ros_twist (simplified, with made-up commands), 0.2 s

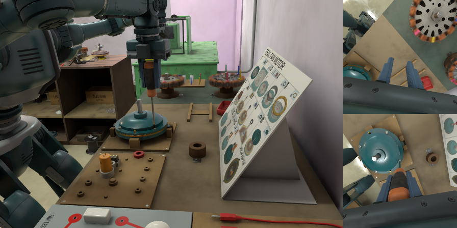R 442 -3 187, 0 0 -100, 98 -18 -1, 29. L 407 349 196, 0 0 -100, 82 58 0, 30. Base. Camera 616 -747 386, -15 92 -36, 99 14 -5

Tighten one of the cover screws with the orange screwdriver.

right_twist: {linear: {x: 0.000, y: 0.000, z: 0.000}, angular: {x: 0.01, y: -0.02, z: -2.09}}
right_gripper: {position: 0.000}
left_twist: {linear: {x: 0.000, y: 0.000, z: 0.000}, angular: {x: 0.00, y: 0.00, z: 0.00}}
left_gripper: {position: 0.030}
cmd_vel: {linear: {x: 0.000, y: 0.000}, angular: {z: 0.00}}
